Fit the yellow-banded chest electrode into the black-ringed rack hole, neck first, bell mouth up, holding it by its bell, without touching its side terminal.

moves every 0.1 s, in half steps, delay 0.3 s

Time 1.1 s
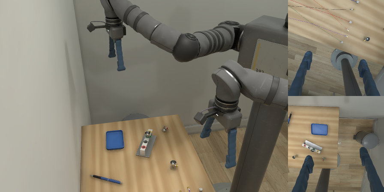C533 R468631505500600500463500593124e534596464 L555655397500600500462500593124e634599371

hold
Re505484498
Re516456498
Re524430499
Re529414504
Re530408511
Re532404518
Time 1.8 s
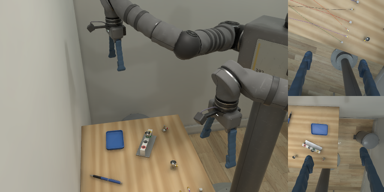C533 R468632505500600500463500593124e536590463 L555655397500600500462500593124e634599371

Re530402526
Re528402536
Re524404545
Re522406555
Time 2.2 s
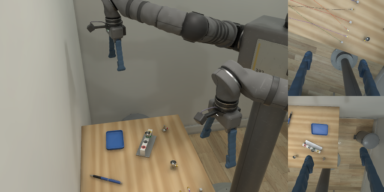C533 R468632505500600500463501593124e541573466 L555655397500600500462500593124e634599371

R500500500e519410562
R501500498500500500460e515422561
R507506490501500498460e512454538
R517516477502500496460e513486505
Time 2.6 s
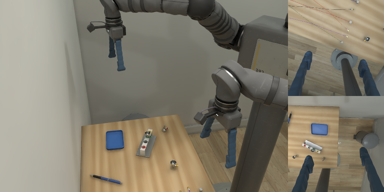C533 R468632505500600500463500593124e545557475 L555655397500600500462500593124e634599371

R531532457504502491500e515512474
R547546440505502487460e521526457
R558558425505502483460e525536446
R565564415505502483461e527542442
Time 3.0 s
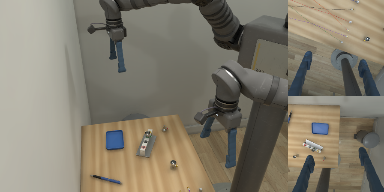C533 R470634501502600501463500593095e547552478 L555655397500600500462500593124e634599371

R568566412506504481500e526546444
R569568410506504481500e526546448
R568568412507504479500e523548451
R568568412506502481500e521548455
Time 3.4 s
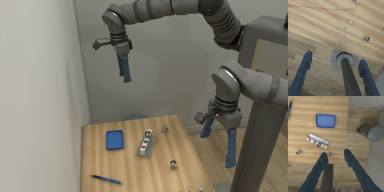C533 R481644487512599504464500593044e552559469 L555655397500600500462500593124e634599372

R568568412506502481500e520550458
R569568410506502481500e518550462
R569568410507504479500e513546469
R568568412506504481500e504536480
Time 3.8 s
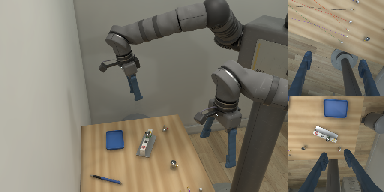C533 R493656472524597508466500594044e556567460 L555655397500600500462500593124e634599371

R568566412506504481500e502536481
R568566412504502480500e502544479
R569566410504502480500e502556475
R569568410504504480500e501562477
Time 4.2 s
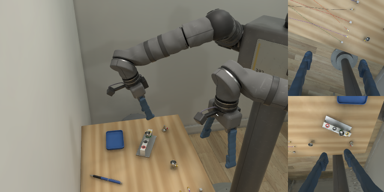C533 R505668456535593512468500595044e558575456 L555655397500600500462500593124e634599371

R568570412506504481500
R564574421505504483500
R555582438504502485500
R543582460502502486500
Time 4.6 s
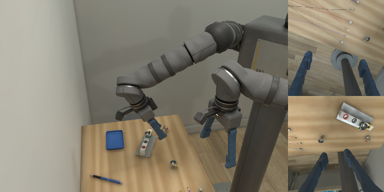C533 R517680441546587515470500595044e558585451 L555655397500600500462500593124e634599371

R528568479500502489500
R517546492
R507524499
R502510501
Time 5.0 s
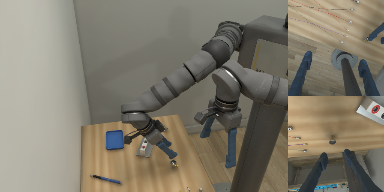C533 R525694432554582517471499596044e556598449 L555655397500600500462500593124e634599371

hold
R498500499500500500500
hold
R500500500
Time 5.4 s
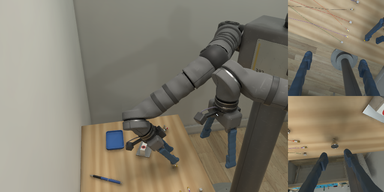C533 R526697432555582516471500596044e556601449 L555655397500600500462500593124e634599371

R502502501
R504512500
R508524501
R512538503e499518497
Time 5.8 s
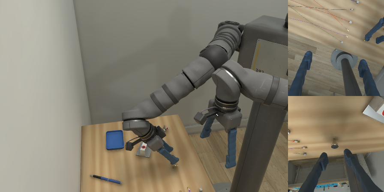C533 R526697432555582517471500596044e556601449 L555655397500600500462500593124e634599371

R514542504
R510538502
R506528501
R502516501
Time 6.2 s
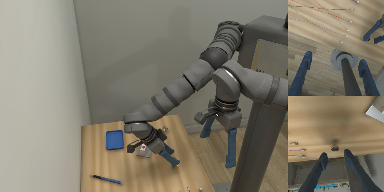C533 R528702432555582517471500596044e556603449 L555655397500600500462500593124e634599371

R502508501
hold
R500500500500500500469
hold
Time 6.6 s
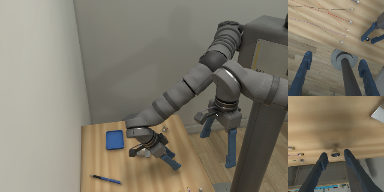C533 R528706432555582517471500596044e556606448 L555655397500600500462500593124e634599371

hold
hold
hold
hold
hold
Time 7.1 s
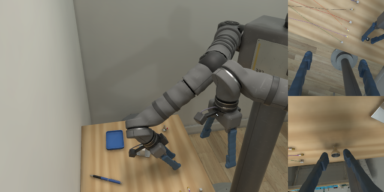C533 R528706432555582517471500596022e557606448 L555655397500600500462500593124e634599371

hold
R499488502
R497472503500496500500
R492442508500490500500e506456502
R487418516500484500500e502442505
R465408535500470500500e493436512
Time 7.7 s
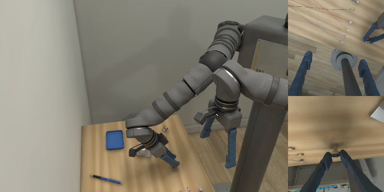C533 R528704433555582517471500596022e557605448 L555655397500600500462500593124e634599371

R445416557503456499500e481448518
R425442579503442499500e467468521
R411468590503436499500e463484521
R407488595501434498500e466496518
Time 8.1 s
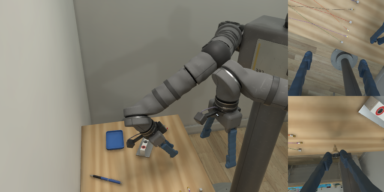C533 R523690438551582525456500590022e557594450 L555655397500600500462500593124e634599371

R408500593502434501500e472500514
R421518577500442500500e484514506
R441534557500454500500e495530496
R466544533500470500500e501540492
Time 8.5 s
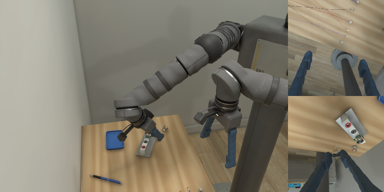C533 R508686454539582542426501567022e550592453 L555655397500600500462500593124e634599371

R484540517500482500500
R494526504
R497512501
hold
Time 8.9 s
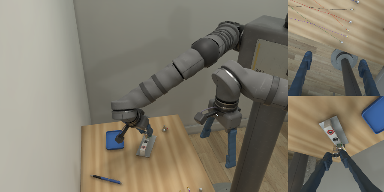C533 R500692462529582550413502549022e549597453 L555655397500600500462500593124e634599371

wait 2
R500504500
R500508500499500497500
R500512500
R500514500
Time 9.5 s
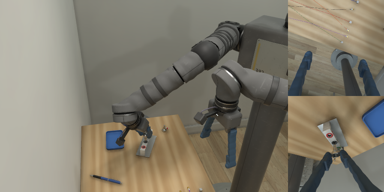C533 R500694462528582550412501548022e549598453 L555655397500600500462500593124e634599371

R500514500
R500514500
R500514500
R500512500
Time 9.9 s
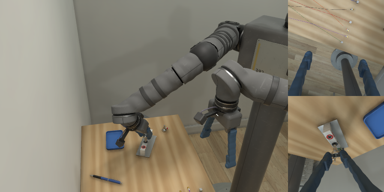C533 R500696462529582550412503548022e548600453 L555655397500600500462500593124e634599371

R500510500
R500508500
R500508500
R500506500
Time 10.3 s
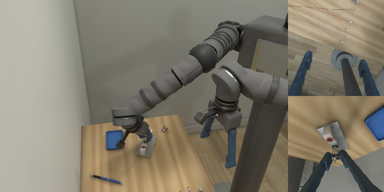C533 R500698462529582550412503548022e548602453 L555655397500600500462500593124e634599371

R500506500
R500500500
hold
hold
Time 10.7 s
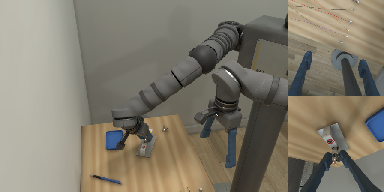C533 R500699462529582550412503548022e548602453 L555655397500600500462500593124e634599371

hold
hold
hold
R500500500500500500510
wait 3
R500498500
R500488500
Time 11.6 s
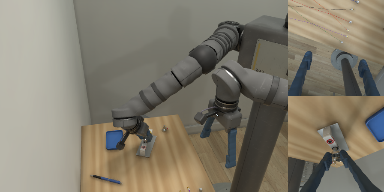C533 R500699462529582550412503548032e548602453 L555655397500600500462500593124e634599371

R498470499500500500528
R495442496
R494418489
R486406477e501454507
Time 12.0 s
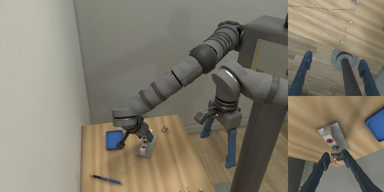C533 R500697462529582549412503548048e548601453 L555655397500600500462500593124e634599371

R483412469e491464511
R482432471e486478513
R488454477e487488510
R494476489
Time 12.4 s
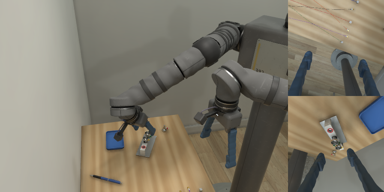C533 R498682458529582549412502548060e549594454 L555655397500600500462500593124e634599371

hold
hold
hold
hold
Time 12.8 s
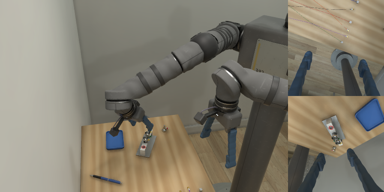C533 R496676456529582550412502548060e548592455 L555655397500600500462500593124e634599371

hold
hold
hold
hold
